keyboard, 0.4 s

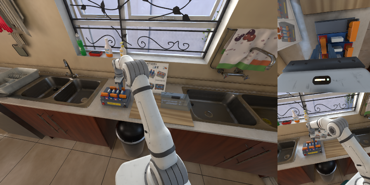R -158 540 689, 0 100 0, -17 0 -99, 28. Base. Camera 673, 0 66 75, 100 0 0

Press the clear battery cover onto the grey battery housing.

> d49 r31 s8 z6
